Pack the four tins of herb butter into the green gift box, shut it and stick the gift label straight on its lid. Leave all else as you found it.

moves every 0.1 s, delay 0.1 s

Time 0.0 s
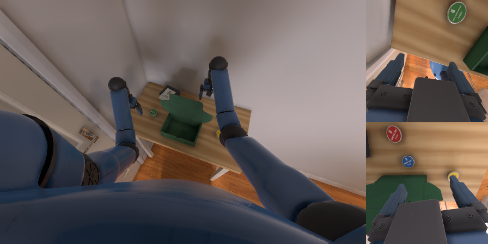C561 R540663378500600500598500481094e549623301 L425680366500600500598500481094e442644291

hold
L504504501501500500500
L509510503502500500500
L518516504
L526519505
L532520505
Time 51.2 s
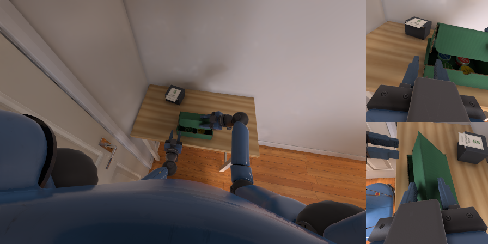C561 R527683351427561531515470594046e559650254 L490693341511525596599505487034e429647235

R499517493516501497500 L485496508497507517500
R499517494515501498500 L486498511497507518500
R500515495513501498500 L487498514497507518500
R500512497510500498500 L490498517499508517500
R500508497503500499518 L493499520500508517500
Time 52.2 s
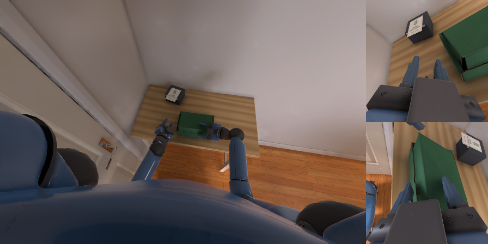C561 R526694345429558541515455588064e557652242 L479691358517541590568561460034e442649232

R499507496483500503500 L496503526501511516500
R499508497485499502500 L496504525502511516500
R500509498489499501500 L496504526503511515500
R500509500493500501500 L496505526504512515500
R500509500496500501500 L495505525504512515500
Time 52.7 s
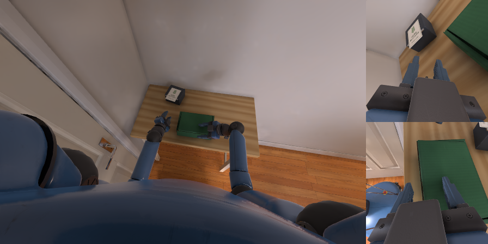C561 R526698343426563524516482597064e559651250 L476693372522543588538579452034e448652244

R500508500498500500500 L495505525504512515500
R500506500 L496505525505512514500
L496506525505512514500
R500499499499500500494 L497506525505512514500
R500490499 L497506524505512513500
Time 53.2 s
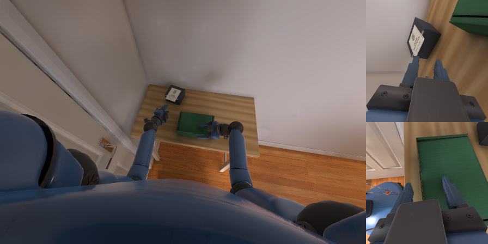C561 R526700344426563522516485598064e559650253 L474696387530542585504589454034e451652260

R506480505498500500500 L500505523504510510500
R517476510497500500500 L505502523503506506500
R527478515496500501500 L506500517
R533485518494500501494 L503499507
R532490517494500501500 L501500501500500501500
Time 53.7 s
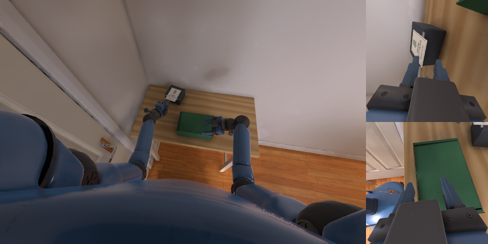C561 R533691347425564519516490598058e561649257 L475698399537542583484591461034e451650273

R524493513496500501494
R514496508498500500500
R506498503499500500494
hold
R499499499500500499494
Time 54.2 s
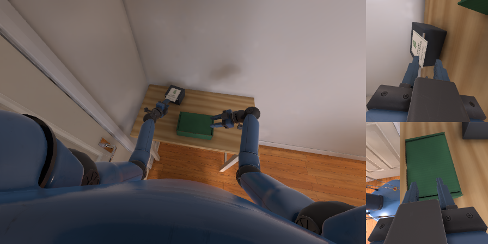C561 R544687353424564515516497599040e566645268 L475698399536542583483591461034e451650274

hold
R500500500500500500496
L502500504
R500500500 L505500511
L507500516
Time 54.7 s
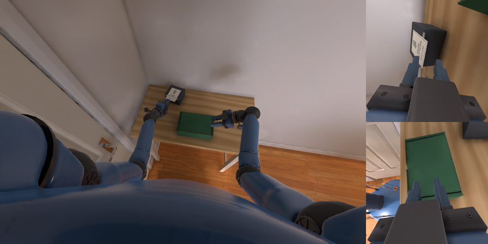C561 R544687353425564515516497599030e566645268 L475698400536542583483591461034e451650275

L508501518
L507500517
L507499515
L505499511
hold
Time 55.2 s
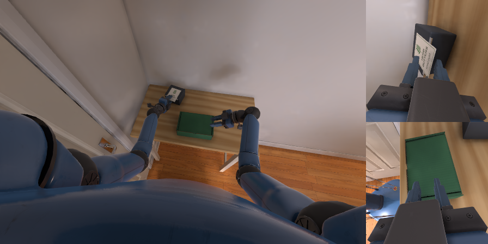C561 R544687353425564515516497599030e566645267 L479699409536542583483591461034e453647285

L500500500
L500500499500500500466
hold
hold
hold
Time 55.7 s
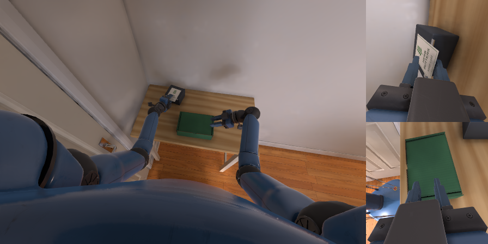C561 R544687353425564515516497599030e566645268 L480699410536542583483591461032e453646286

hold
hold
L499502499499500500500
hold
hold
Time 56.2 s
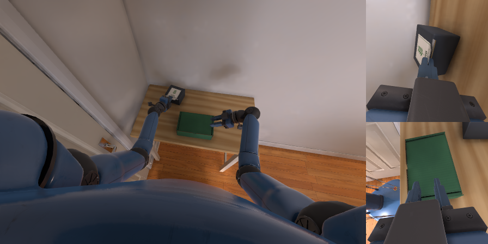C561 R544687353425564515516497599030e566645268 L480698410536542583483591462000e453646287

L499493497
L497483495
L496478491
L495475489
L493475484
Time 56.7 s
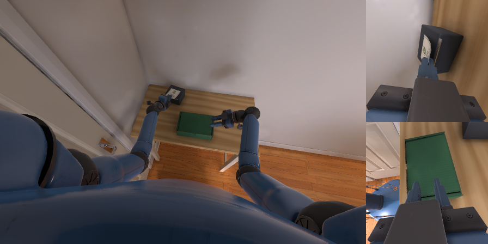C561 R544688353425564514516497599030e566645267 L479692408536543583483590461000e452648282

L493475481
L498479479500499500500
L505484477500498500500
L519491473499497500500
L531496469499495500500
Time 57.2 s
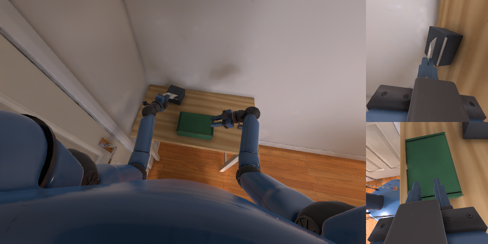C561 R544687353425564515516497599030e566645267 L478680397535543583484590460000e452651269

L537498466500495501500
L538499465499495500500
L537499466499495500500
L536499466500495500500
L535499466500494500500
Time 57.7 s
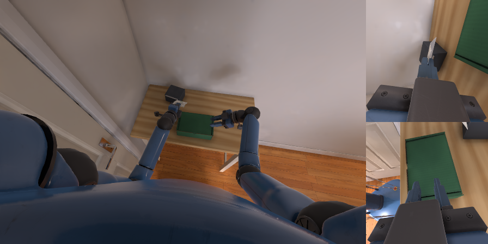C561 R544687353425564515516497599030e566645268 L497679379526545585487589457000e451652255

L535499466500494499500
L535500466501494499500
L534500468502494500500
L528499474502496499500
L519499481501497499500
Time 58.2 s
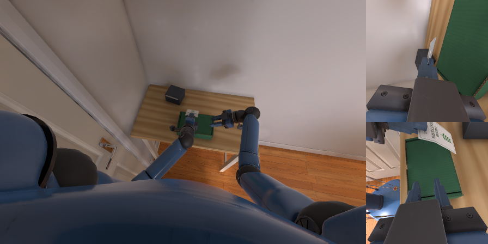C561 R544687353425564515516497599030e566645268 L516679360516543589492590457000e449652253

L509500490
hold
hold
hold
L500500500
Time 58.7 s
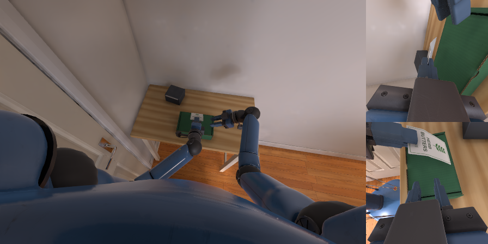C561 R544687353425564515516497599030e566645268 L522679355514542590494591458000e450652254

R500500500500500500494 L500505500
L500514500
R495500503 L499518500
R487502508 L499518499
R477503514 L499518496
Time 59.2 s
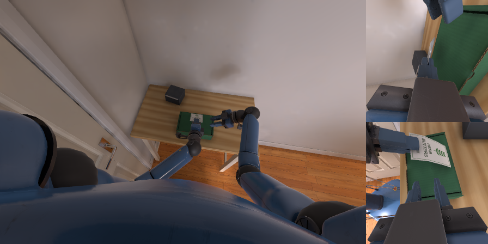C561 R543688353425564514516497599030e566645268 L521684355514542589494591458000e450652254

R467504519500499500495 L499516493
R462506522 L499515492
R462507523 L499516493
R470512518 L499516494
R484519509 L499516495
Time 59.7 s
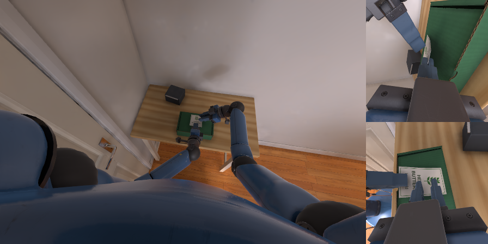C561 R526691364425564513515497599019e561641277 L521693352514542589494591458000e449652253

R494520503 L499512496
R499515501 L500505498
R501509500 L500501499500500500515
R501507498
hold
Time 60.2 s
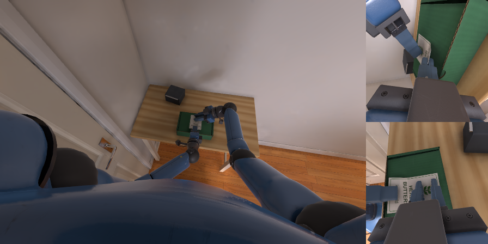C561 R521698367424564514515497599019e560638282 L520698350514542590494591458000e449652254

R500507498500500499500
L500502498
hold
hold
hold
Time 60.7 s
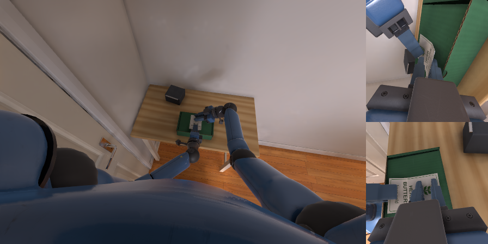C561 R521698367424563514515496599019e560638283 L521697351514541590494591459014e450652254

hold
L498500490
L496498480499500501540
L491493478499500500540
R500505497 L484488481499500500540
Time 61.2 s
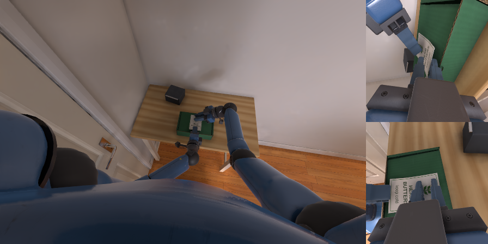C561 R521698367424563514515496599019e560638283 L520697346514542590493591459015e446652252

R499498496 L472482485500500500540
R499490492 L462476488500500500528
R496487479 L457473488
R494492466 L456472487
R495503468 L456472486
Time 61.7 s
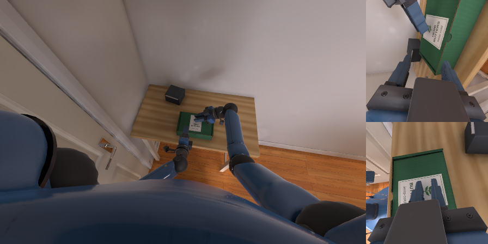C561 R521695362425564514515497599019e559642274 L503686337514543589493590458066e430649239

R498512480 L459473487
R499514492 L467478490
R500512499 L476485495
R500507501 L487493499
R501504500
